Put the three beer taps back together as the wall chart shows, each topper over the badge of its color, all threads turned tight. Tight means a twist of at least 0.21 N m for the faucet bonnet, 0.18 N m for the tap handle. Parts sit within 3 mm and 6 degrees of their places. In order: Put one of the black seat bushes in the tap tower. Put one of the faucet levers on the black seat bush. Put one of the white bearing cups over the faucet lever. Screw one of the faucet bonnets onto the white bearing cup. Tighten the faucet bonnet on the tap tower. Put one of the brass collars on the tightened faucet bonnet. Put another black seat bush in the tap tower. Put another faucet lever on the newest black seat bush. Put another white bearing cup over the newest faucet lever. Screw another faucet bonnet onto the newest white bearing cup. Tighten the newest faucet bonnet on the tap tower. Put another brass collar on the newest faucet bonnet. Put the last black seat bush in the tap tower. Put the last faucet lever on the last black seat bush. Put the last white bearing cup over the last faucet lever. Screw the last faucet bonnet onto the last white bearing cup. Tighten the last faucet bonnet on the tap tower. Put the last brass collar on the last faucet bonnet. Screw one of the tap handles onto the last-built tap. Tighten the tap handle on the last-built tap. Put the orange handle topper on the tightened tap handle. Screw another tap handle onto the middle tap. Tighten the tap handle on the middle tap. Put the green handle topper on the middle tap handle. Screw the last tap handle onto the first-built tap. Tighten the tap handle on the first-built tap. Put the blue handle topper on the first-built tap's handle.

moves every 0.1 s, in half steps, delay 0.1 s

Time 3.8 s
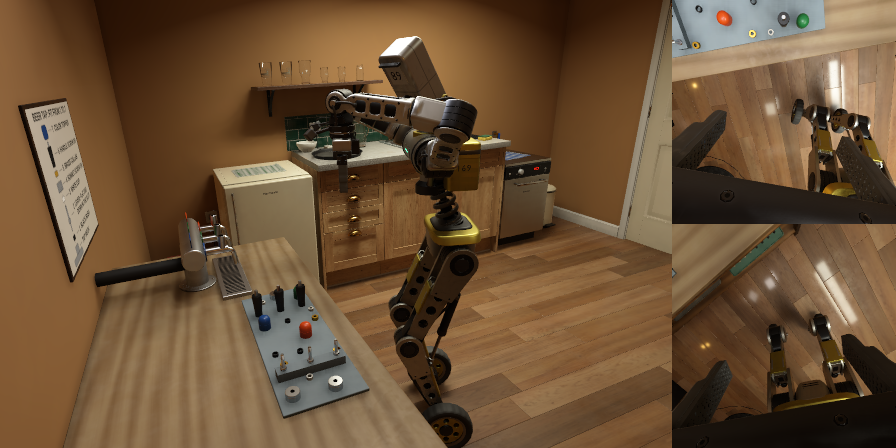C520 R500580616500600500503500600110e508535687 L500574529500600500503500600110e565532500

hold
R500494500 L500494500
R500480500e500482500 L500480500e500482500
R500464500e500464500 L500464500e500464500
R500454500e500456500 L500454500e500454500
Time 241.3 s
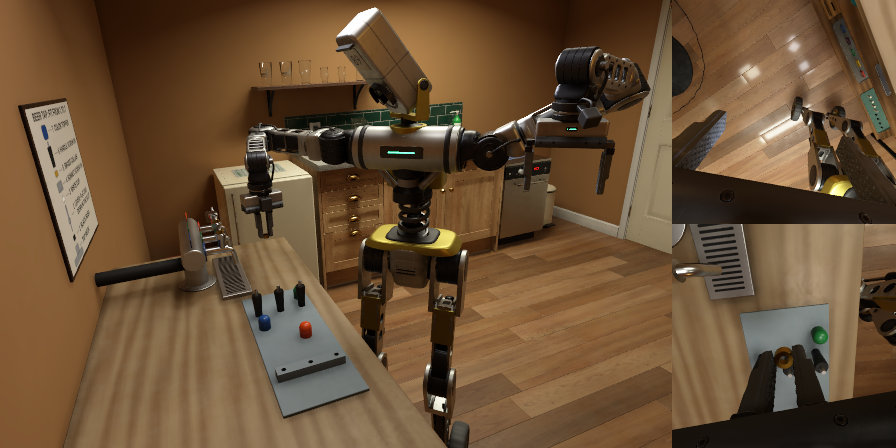C520 R437610545500600499586500552018e439550620 L602560445500600500409500541110e653517494

R415464590502474501500e561496559
R415466592502474501500e550498542
R415468592502472501500e541496532
R415474592501472503500e530500522
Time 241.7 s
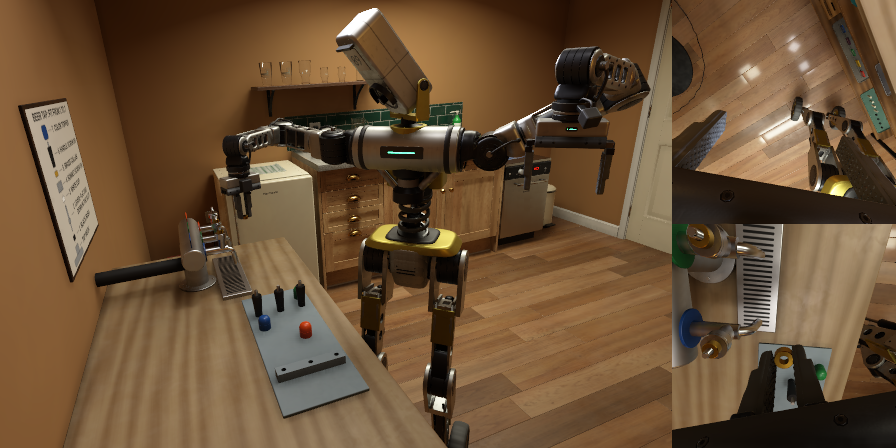C520 R418602565501600499574500568018e451549630 L602559445500600500409500541110e653517494

R415478592501474503500
R414480594502474501500
R415482592502472501500
R419486585502472501500e486498491
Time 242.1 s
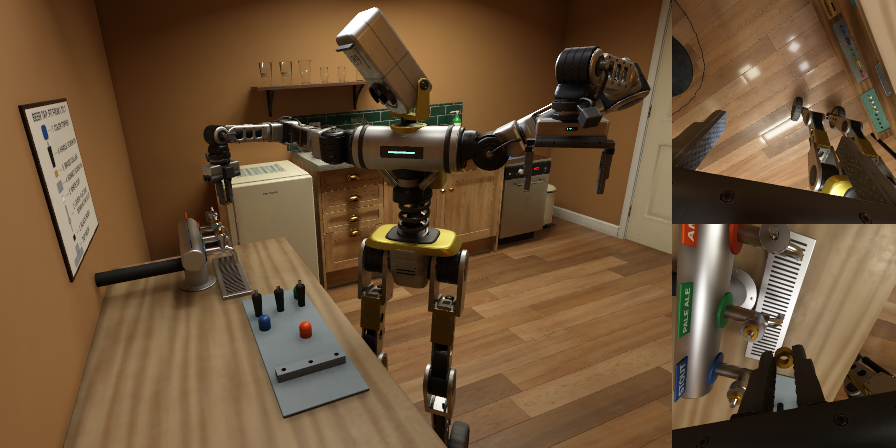C520 R399597586501600499559500581018e454549632 L602560445500600500409500541110e653517494

R430492574502472501500e485506490
R449496551501472503500
R467500531501476503500
R484500513502484501500
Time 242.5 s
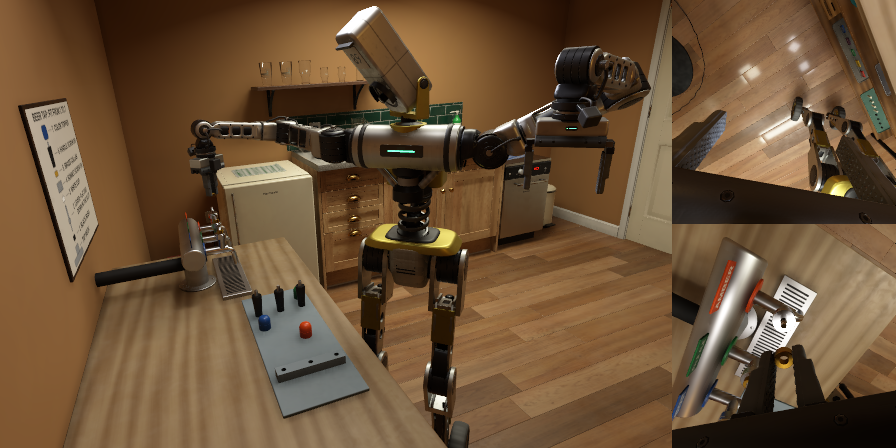C520 R386595600500600499541501591018e451549630 L602559445500600500409500541110e654517494

hold
R498500499
hold
R500502500
R501514498
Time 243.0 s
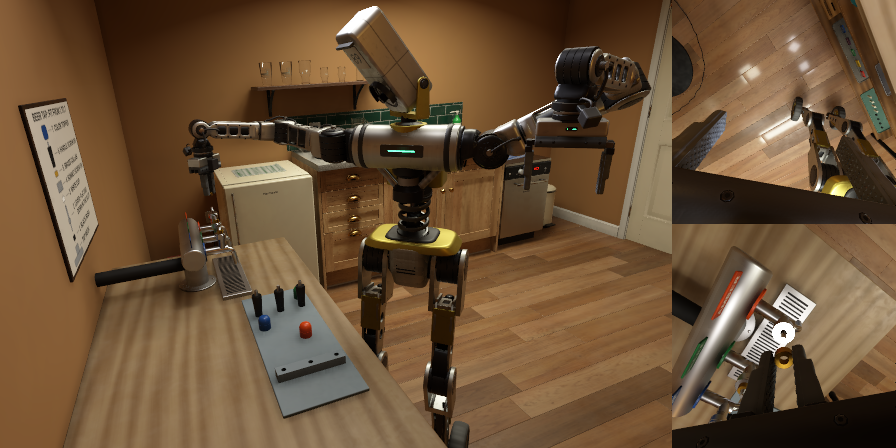C520 R385595601500600500537500593018e450549630 L602560445500600500409500541110e654517494

R499528497
R498538499
R500540500
R500536500
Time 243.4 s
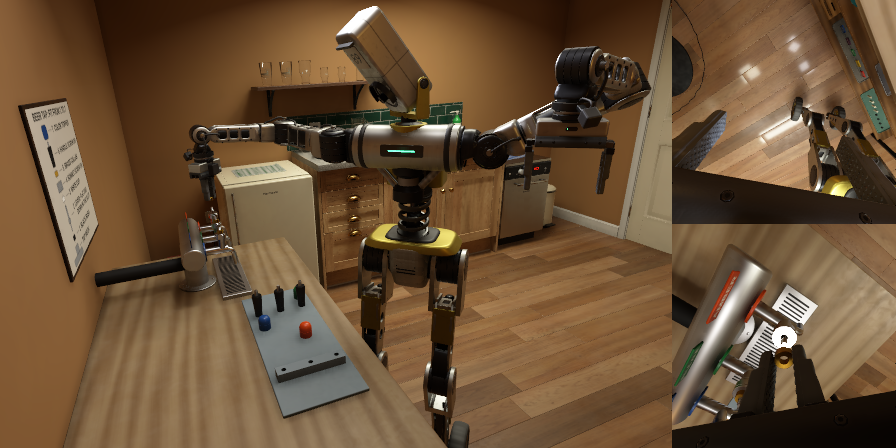C520 R384601601500600500537500593018e450550630 L602560445500600500409500541110e654517494

R500526500
R500514500
hold
hold
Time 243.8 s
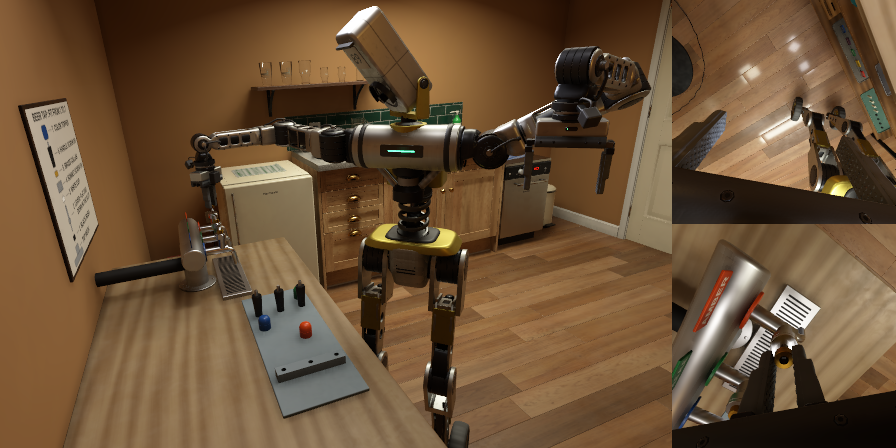C520 R385606601500600500537500593018e451550630 L602560445500600500409500541110e654517494

hold
R500508500
R500518500e500510500
R500522500
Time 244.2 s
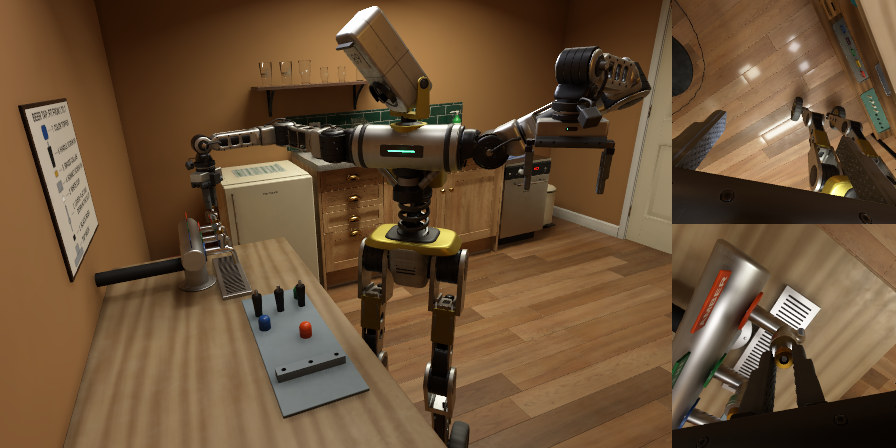C520 R385608601500600500537500593018e451551630 L602560445500600500409500541110e654517494

R500518500
R501510498
hold
hold
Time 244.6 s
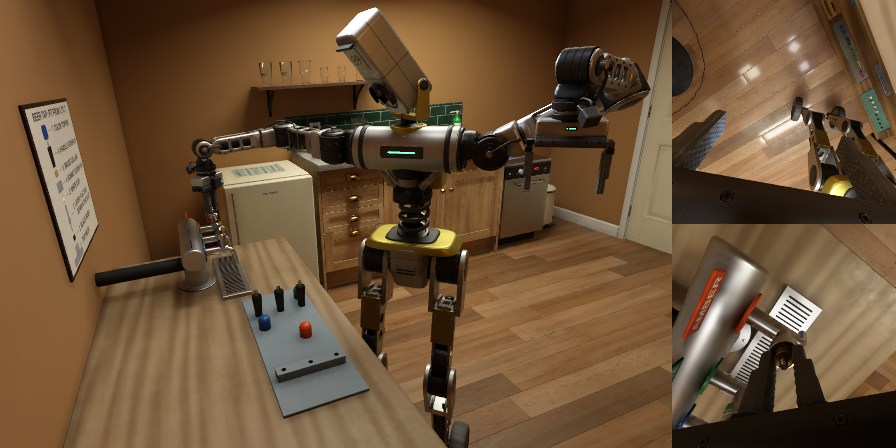C520 R385610601500600500537500593018e450552630 L602560445500600500409500541110e653517494

hold
R500502500500500500510
hold
hold
hold
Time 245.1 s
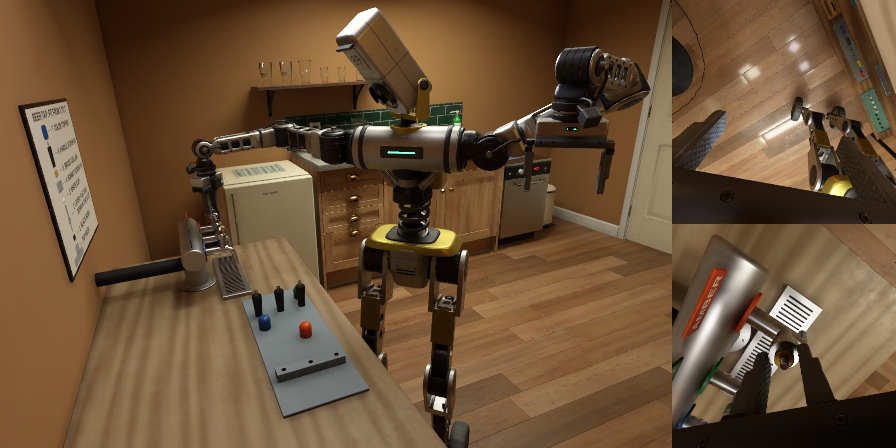C520 R385611601500600500537500593028e450552630 L602560445500600500409500541110e653517494

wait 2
R500484500500502500500
R501466498500506500500
R514444486500506500500
R533432468500506500504e514494509
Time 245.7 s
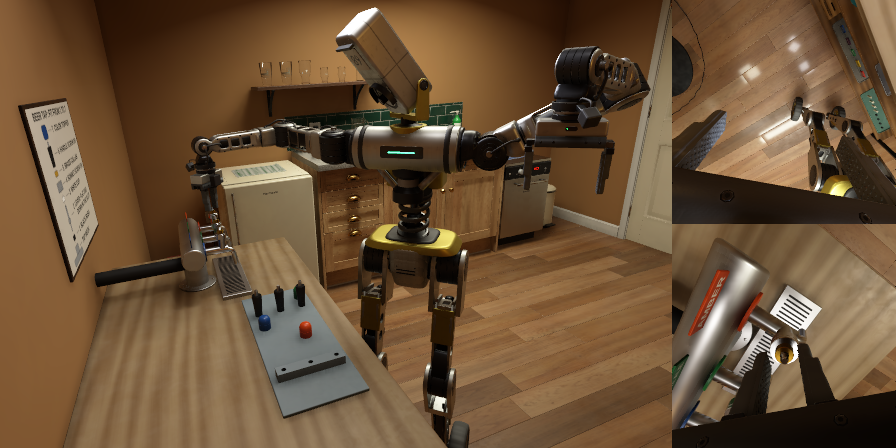C520 R385606600500600500539500592028e451550630 L602560445500600500409500541110e653517494

R558454441500506500500
R579486419500506500506
R589510409500506500500
R590524408500506500500e502504501
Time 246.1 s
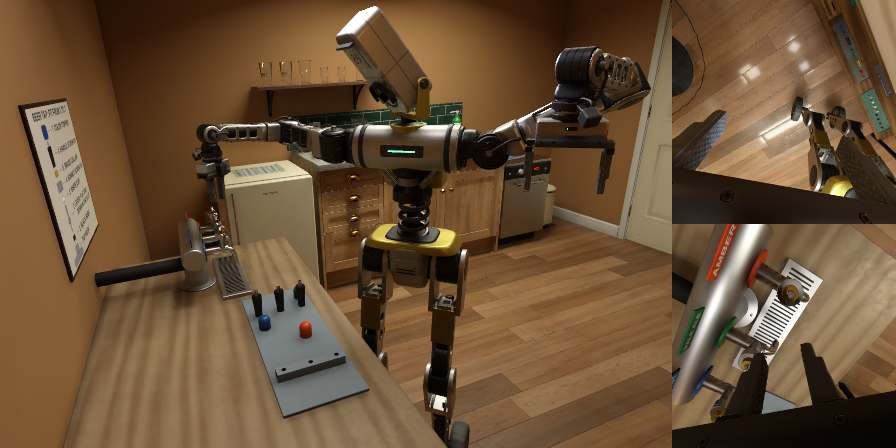C520 R399598586499600500543500590034e455549633 L602560445500600500409500541110e654517494

R589532409499506497500e491506495
R589536409499506497503e481506489
R589540409499506497500e468502477
R587542411499506497500e455502466
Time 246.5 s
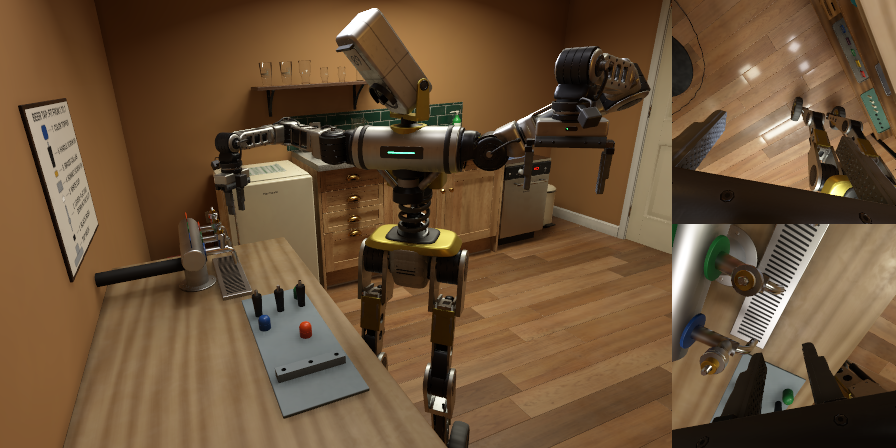C520 R419605566499600500547500588037e450550630 L602560445500600500409500541110e653517494

R586544412498506499500e445508454
R586544412498504499500
R586546412498506499500
R585550414500506500503
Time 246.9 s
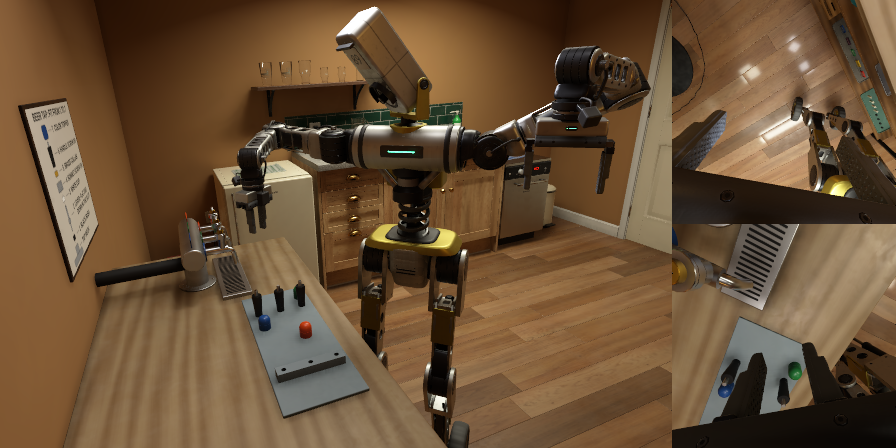C520 R438614547499600500551500586037e436551616 L602560445500600500409500541110e654517494

R583552414500506500500
R582552417499506497500
R575552425499506497500
R562552436498508499500
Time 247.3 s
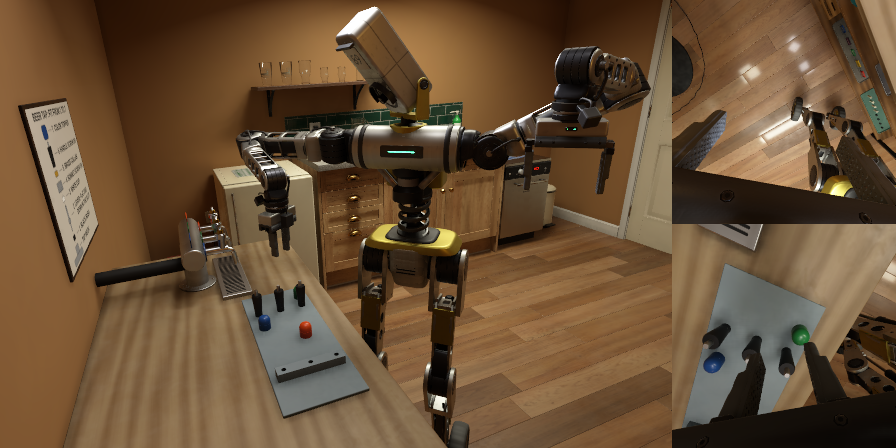C520 R456626529500600500554500584040e422557587 L602560445500600500409500541110e654517494

R542542456
R521530478500506500500
R507514492
hold
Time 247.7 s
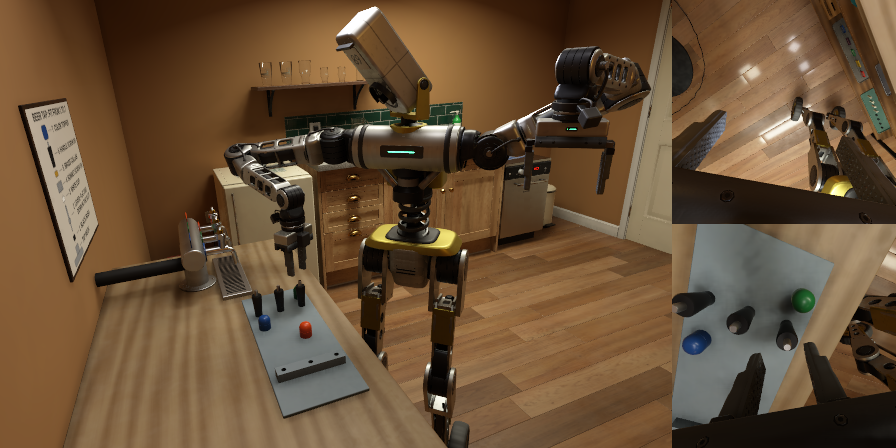C520 R464634521500600501558500581040e421562575 L602560445500600500409500541110e654517494

R500500500
hold
R500504500
R501520503
R504538506
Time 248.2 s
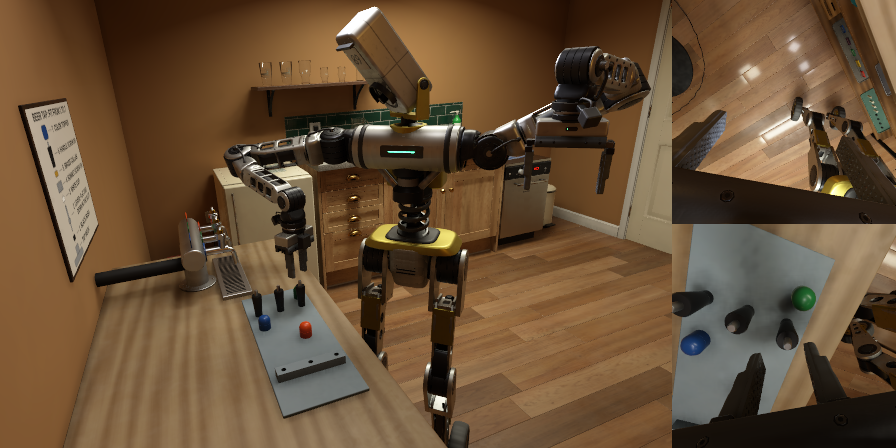C520 R465635520500600500558500581040e421563575 L602560445500600500409500541110e654517494

R502550505
R502556501
R500550500
R500538500
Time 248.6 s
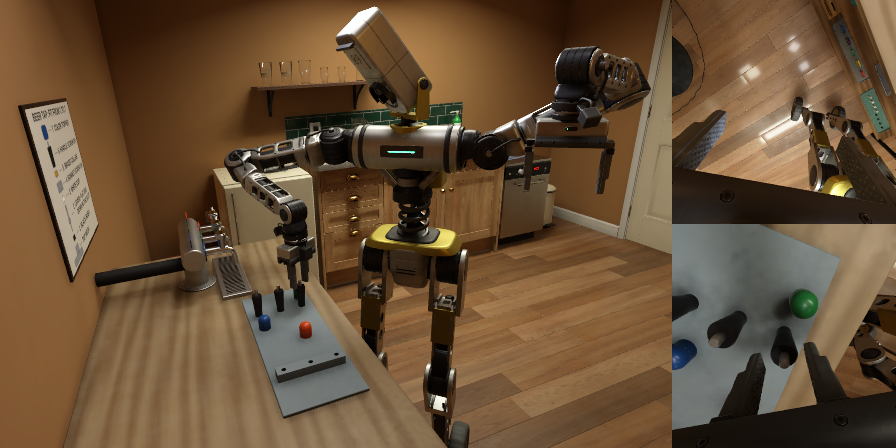C520 R465647521500600500558500581040e422567573 L602560445500600500409500541110e654517494

R500520500
hold
hold
R500498500500500500460
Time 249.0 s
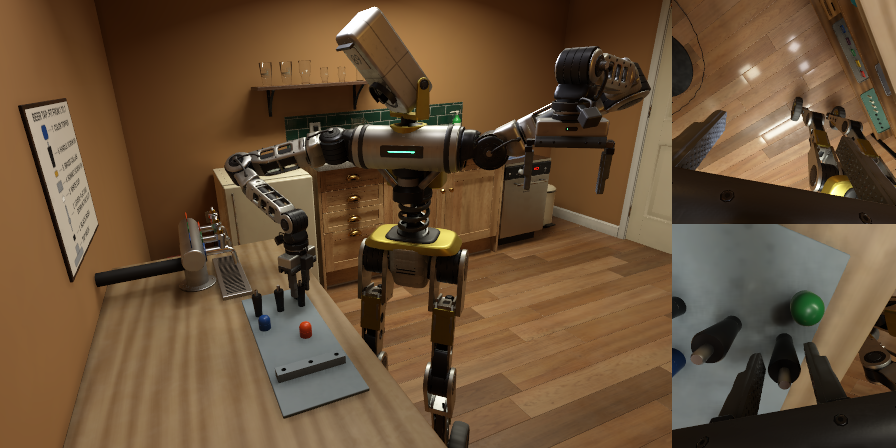C520 R465650521500600500558500581040e422568572 L602560445500600500409500541110e654517494

hold
hold
hold
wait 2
R500484500
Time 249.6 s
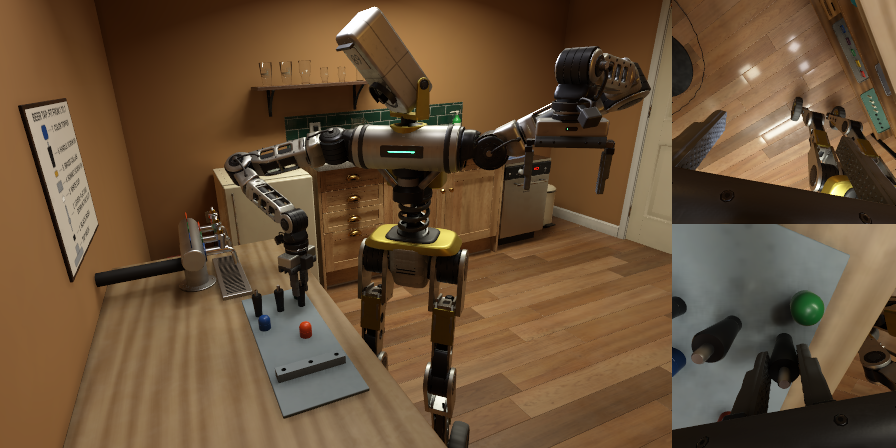C520 R465650521500600500558500581026e422568572 L602560445500600500409500541110e654517494

R497466501
R494436504500494500500
R486410508500490500500
R465398519500488500500
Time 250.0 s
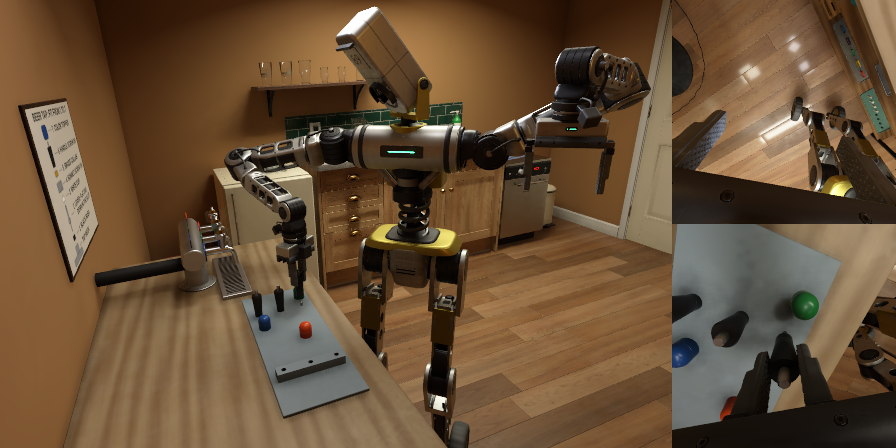C520 R464639522500600500556500583026e421565575 L602560445500600500409500541110e654517494

R445398533500488500500
R430406544500488500500
R420418554502488501500
R416428560502490501500e545484604
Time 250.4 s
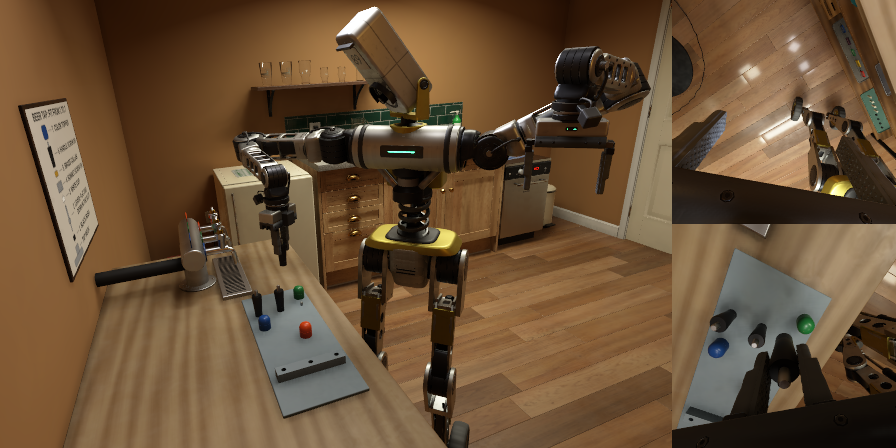C520 R449616531500600500547501588026e426553599 L602560445500600500409500541110e654517494

R412436565500490500500e551498594
R411442572500488500500e555504582
R412446576502488501500
R412450581502488501500
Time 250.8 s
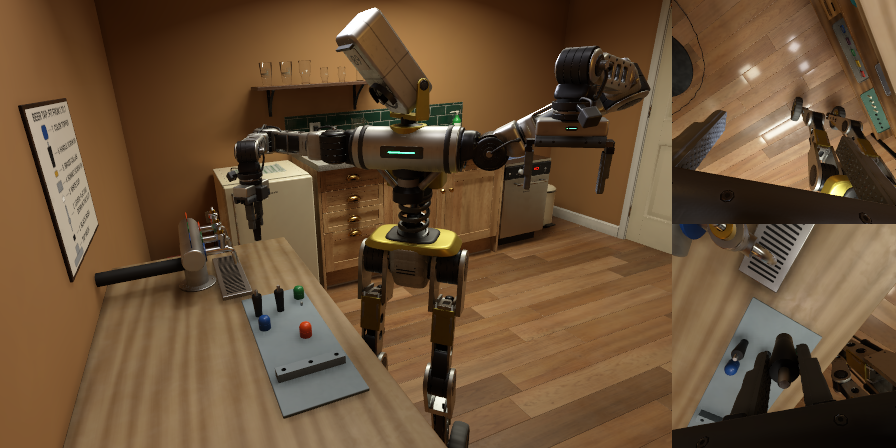C520 R429602547500600499540501592026e438553618 L602559445500600500409500541110e653517494

R412454581502488501500
R413458585502488501500
R416462588502488501500e531484526
R419464591500488500500e531464525
